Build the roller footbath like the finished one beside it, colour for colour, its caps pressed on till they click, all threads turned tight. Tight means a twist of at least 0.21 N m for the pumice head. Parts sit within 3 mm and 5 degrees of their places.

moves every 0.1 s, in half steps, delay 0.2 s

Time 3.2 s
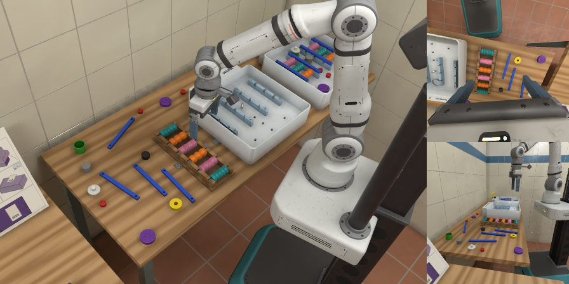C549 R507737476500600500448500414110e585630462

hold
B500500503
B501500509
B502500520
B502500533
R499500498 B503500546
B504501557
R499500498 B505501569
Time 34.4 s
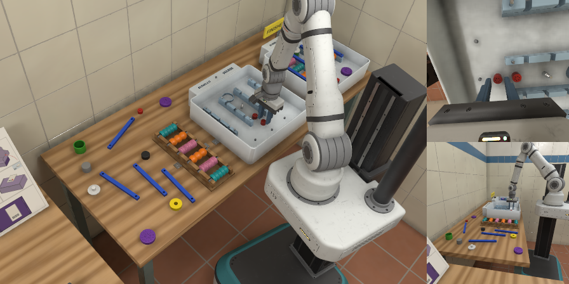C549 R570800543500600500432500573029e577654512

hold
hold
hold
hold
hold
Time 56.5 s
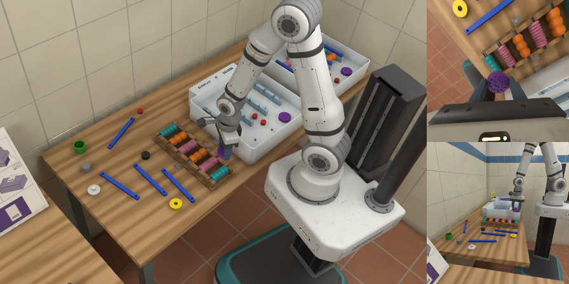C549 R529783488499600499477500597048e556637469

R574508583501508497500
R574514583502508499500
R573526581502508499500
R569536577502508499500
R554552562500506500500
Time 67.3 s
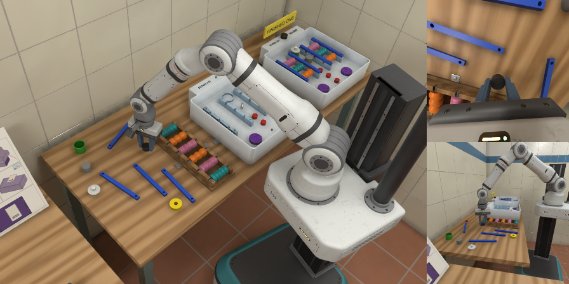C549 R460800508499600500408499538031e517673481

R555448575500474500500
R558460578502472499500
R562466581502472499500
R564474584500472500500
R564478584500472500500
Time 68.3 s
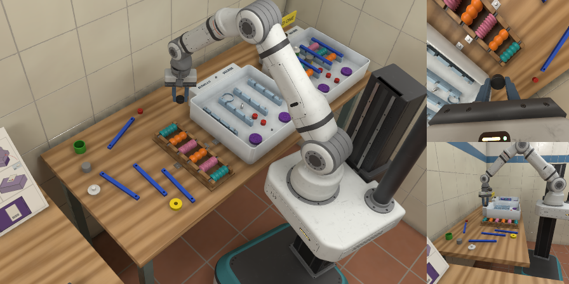C549 R490778548499600500400499492031e540660497

R565498586500470500500
R565500586502470499500
R565502586502472499500
R565506586500472500500
R564510584500472500500
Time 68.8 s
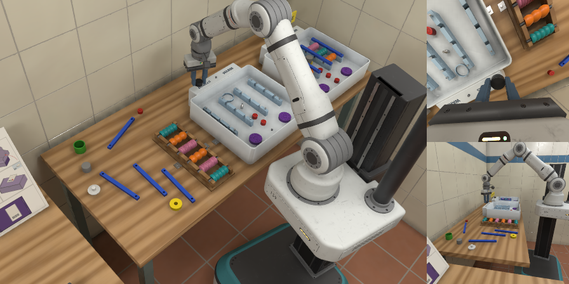C549 R507777571500600500406499465031e549663509

R556518574502474499500
R545524560502478499500
R525526535
R509524513500496500500
R501516502
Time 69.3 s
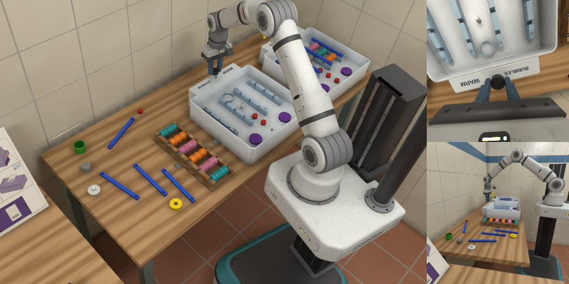C549 R523781591500600500417500444031e556672520

R500508500
R500506500
hold
hold
hold
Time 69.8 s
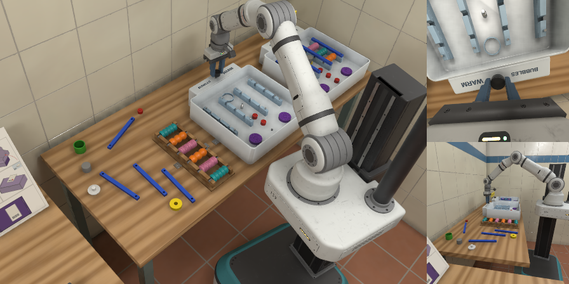C549 R524785593500600500418500442031e556675523

R499504498
R499510498
R499514498
R500512500
R500512500
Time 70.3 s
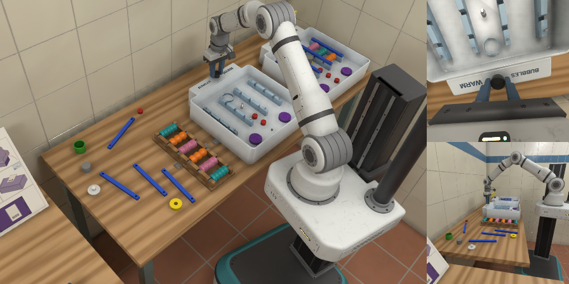C549 R524786592500600500418500442031e556675523

R500510500
hold
hold
R500500500
hold
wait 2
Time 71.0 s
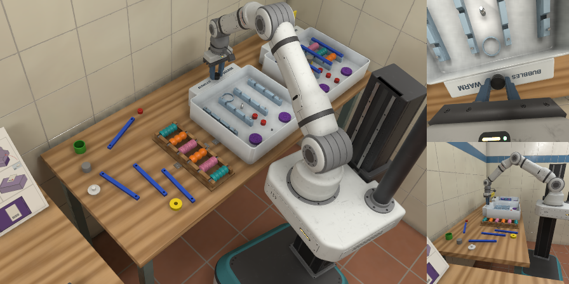C549 R524788592500600500418500442031e556677523

R500500500500500500510
R500500500500500500508
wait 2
R500494500
R500484500
R500478500
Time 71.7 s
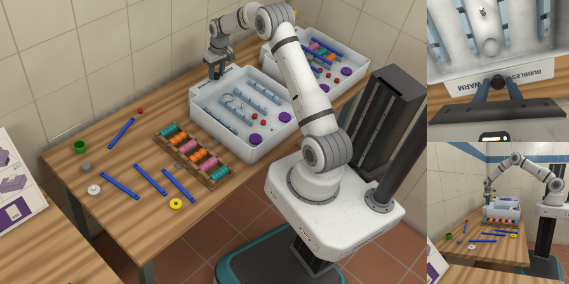C549 R524788592500600500418500442039e556677524

R500480500
R500488500
hold
hold
R500500500500500500461
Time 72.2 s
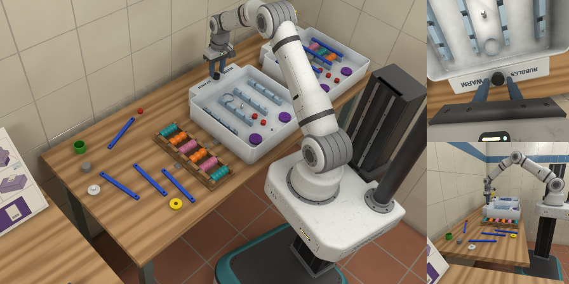C549 R524784592500600500418500442039e556675522

hold
hold
hold
hold
hold
hold
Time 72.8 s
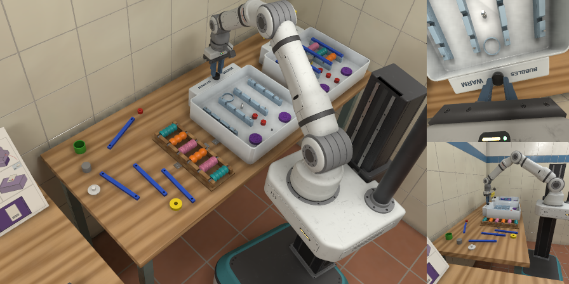C549 R524784592500600500418500442019e556675522

hold
R500502500
R500510500
R500516500
R500518500
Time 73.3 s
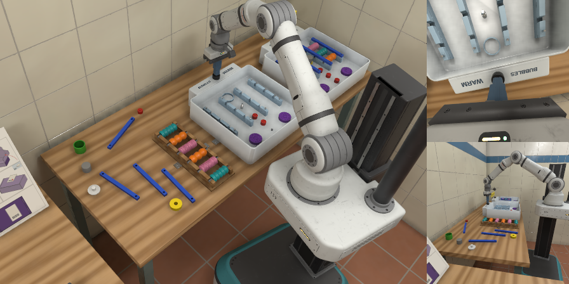C549 R524784592500600500418500442000e556675522

R499522498
R499530498
R499538498
R499544498
R499550498
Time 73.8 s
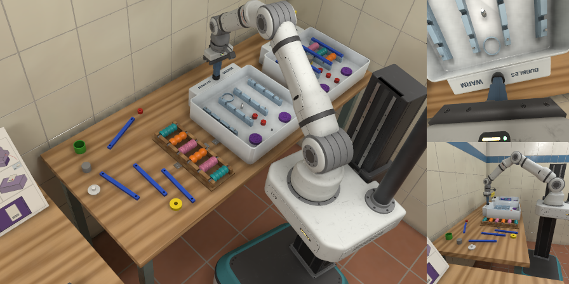C549 R524785592500600501418500442000e556675523

hold
hold
R499530498
R499508494
R493484472500504500500
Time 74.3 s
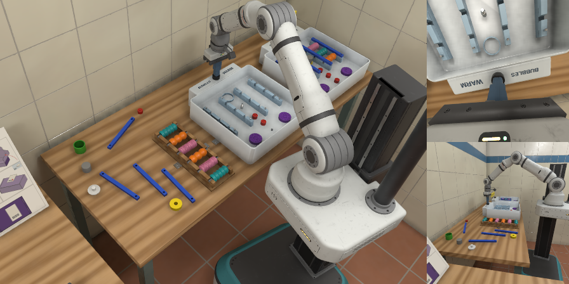C549 R524785592500600501418500442000e556676523

R486462442500510500540
R478456413500514500540
R474476397500516500540
R471492391500516500540
R472494389500518500540
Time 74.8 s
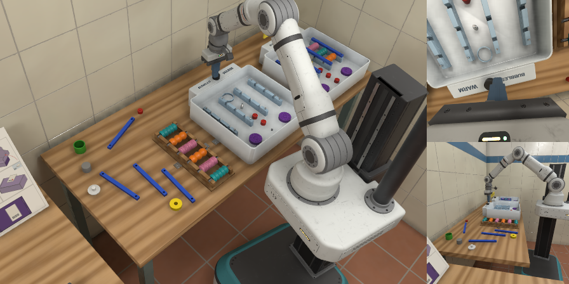C549 R521780582500600500415500447000e556666515

R472496389498518501540
R471498391498518501500
R471500391499518498500
R472500389499518498500
R472500389498516501500
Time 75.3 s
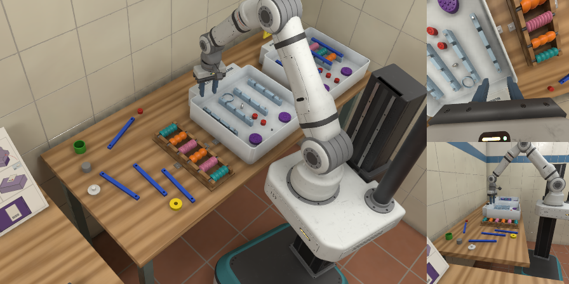C549 R513778553500600501408500462044e552654500

R473502390498516501500
R473504390500518500500
R470506389500518500500
R470506389498518501500
R471508391498516501500
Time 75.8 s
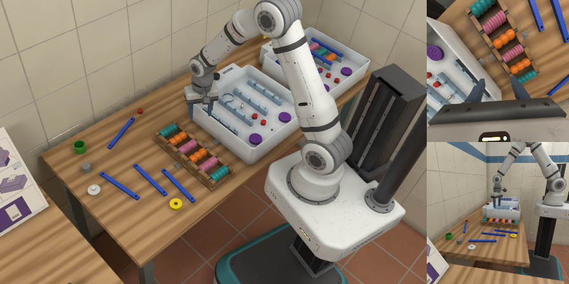C549 R506779523500600501403500477057e548647485

R473510390498516501500
R472514389500518500500
R473516390500518500500
R471520391498518501500
R472524393498518501500
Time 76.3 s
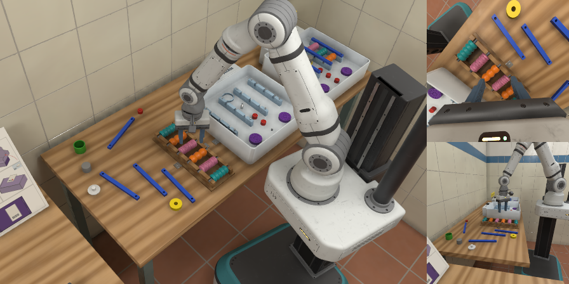C549 R498781494500600501400500493057e543645471

R473528395497516499500
R474538397497516499500
R475550403500516500500
R479564421500512500500
R483570441498508501500
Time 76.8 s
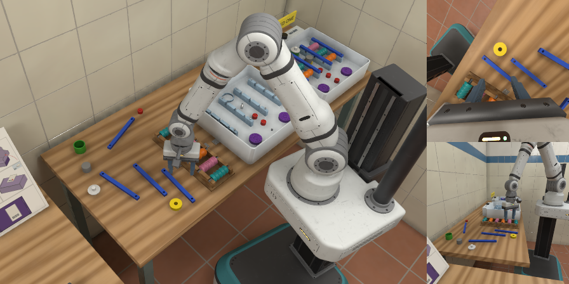C549 R490788465500600500400500509057e533648457

R491558469498506501500
R496540488
R500524500
R501514502
hold
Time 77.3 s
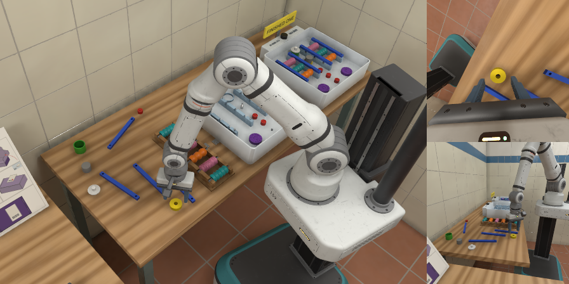C549 R487803452500600500401500516057e520658450

R500502500
hold
hold
hold
R500510500
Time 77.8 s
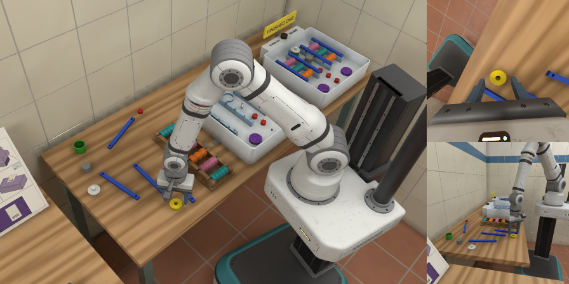C549 R487806452500600500401500516057e519660450

R500522500
R500528500
R500526500
R500520500
R500512500
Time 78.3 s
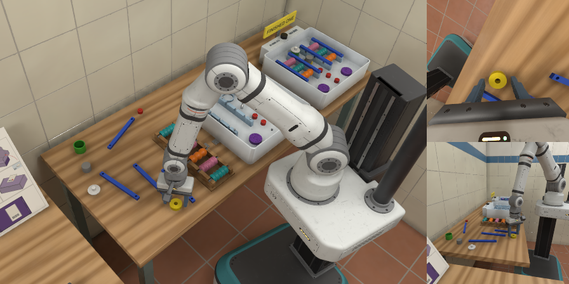C549 R487810452500600500401500516057e517663450

hold
hold
R500500500500500500460
R500500500500500500460
R500500500500500500460
R501500502500500500460
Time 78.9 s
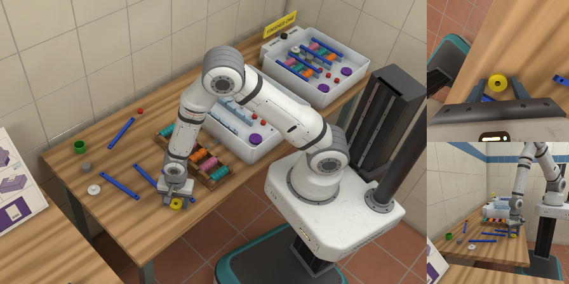C549 R487812452500600500401500516057e515665450

R501500502500500500460
R500500500500500500490
R502496499500500500490
R503480501500500500490
R503460505
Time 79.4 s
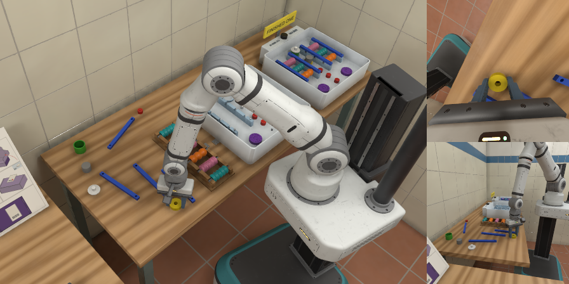C549 R487812452500600500401500516041e515665450

R512438523500504500500
R524428542500508500500
R536432565500510500500
R543444579500512500500
R549458587500516500500
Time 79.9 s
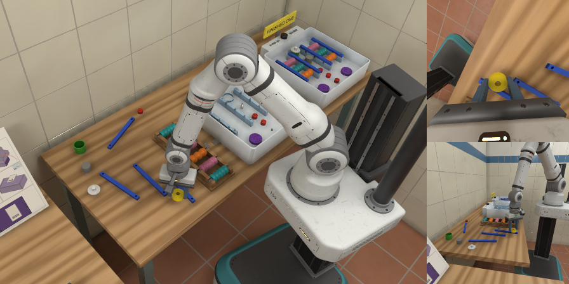C549 R489801457500600500402500519041e523656453

R551468591502516499500
R553476594502516499500
R553482594502516499500
R552486597500516500500
R554490596500516500500
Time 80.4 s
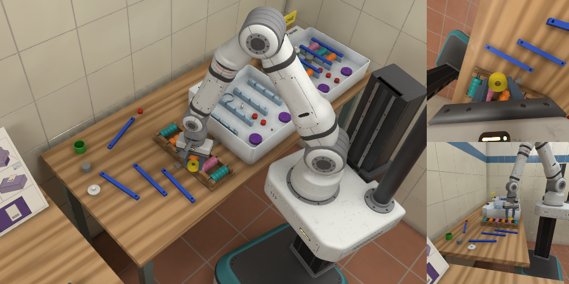C549 R502790480500600500405500532041e538646466

R552492597502516499500
R552494597502516499500
R552496597502516499500
R554498596501516497500
R552498597502516499500
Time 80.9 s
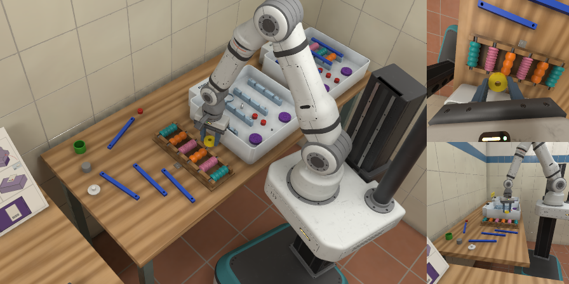C549 R517787505499600500411500545041e549645480

R552500597502516499500
R553502599500516500500
R555502598500516500500
R554500596502516499500
R553500594502516499500
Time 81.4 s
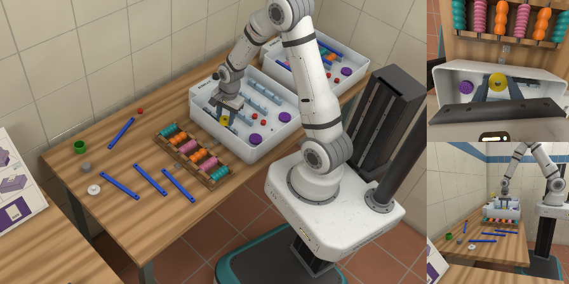C549 R531787530500600499419500558041e558647494

R552504597502516499500
R551512595500516500500
R544524581500512500500
R534536561502510499500
R518538536
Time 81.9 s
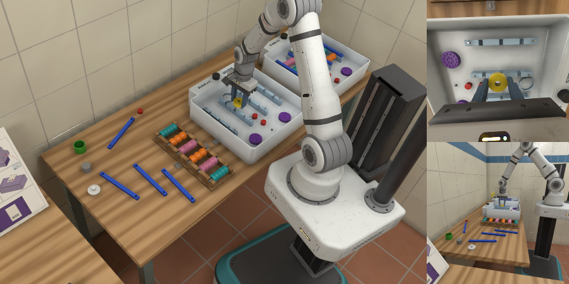C549 R545788556499600500428500570041e566653507

R506532512
R500520500
R499510498
hold
R500502500
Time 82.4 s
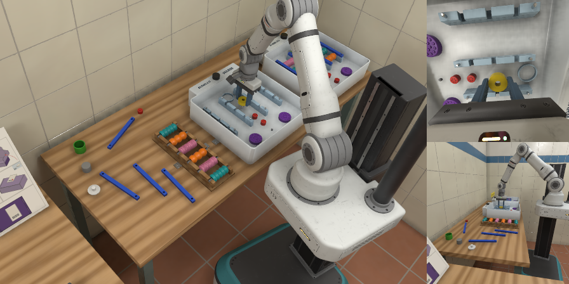C549 R550796564500600500431500573041e568660515

R500502500
hold
hold
hold
R499502498
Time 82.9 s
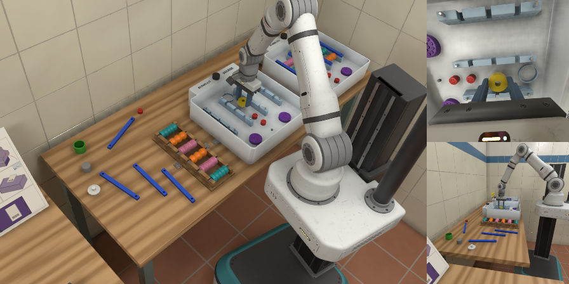C549 R550797564500600500431500573041e567661516

R499506498
R497510499
R498512501
R500512500
R500510500
R500510500
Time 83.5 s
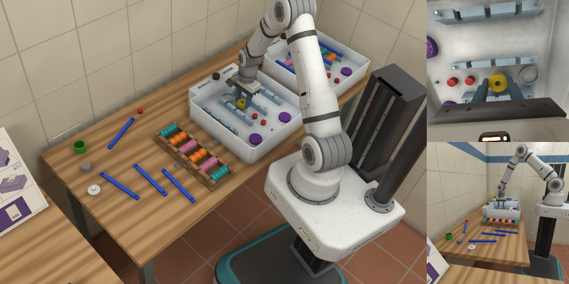C549 R550799564500600500431500573041e567662517

R500512500
R500512500
R500510500
R500510500
R500512500
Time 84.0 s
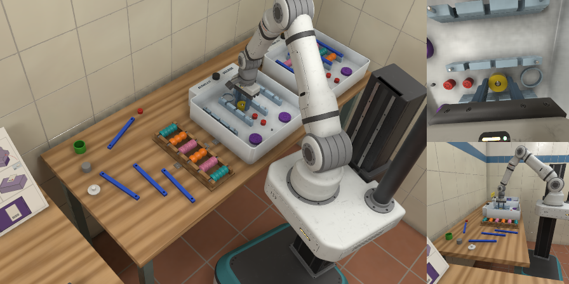C549 R550802564500600500431500573041e566664518

R500510500
hold
R500500500
hold
hold
hold
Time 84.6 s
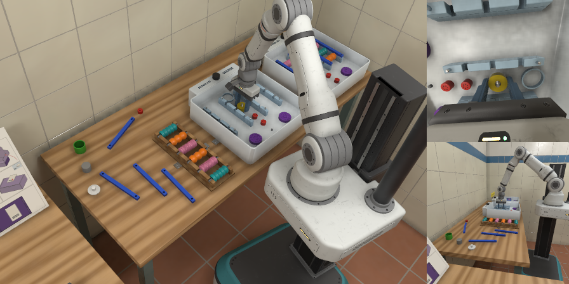C549 R550804564500600500431500573041e566665519

hold
hold
R500500500500500500510
R500500500500500500508
hold
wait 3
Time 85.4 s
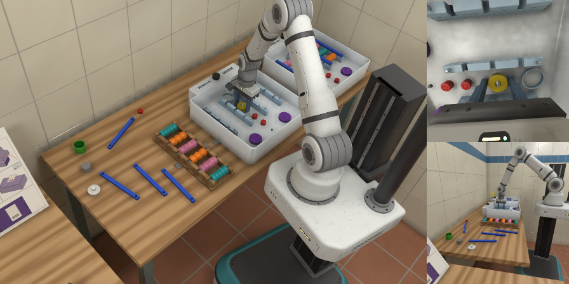C549 R550804564500600500431500573049e566665519

R500488500
R500470500
R498444496
R494420492
R476422476500500500495
R451446453
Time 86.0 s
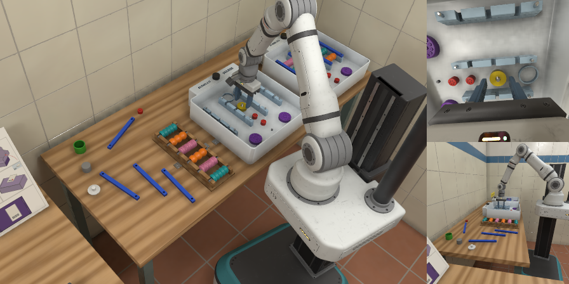C549 R550795564500600500431500573049e567661516

R430474435
R423492425
R422498423
R422500423
R420500424
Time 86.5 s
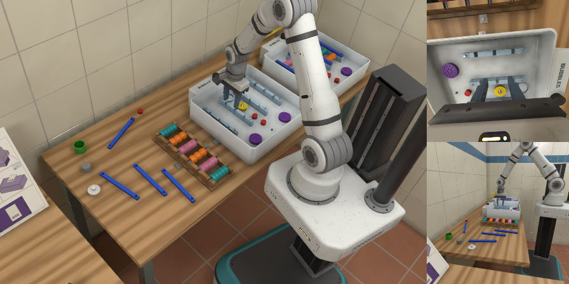C549 R535785549500600501431500573044e562651503

R420500424
R422500423
R422500423
R423504425
R423512425
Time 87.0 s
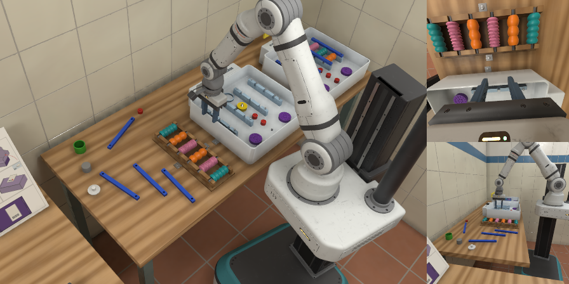C549 R513785529500600501431500573044e550650492

R433530435
R451550453
R473556473
R487544489
R498526496
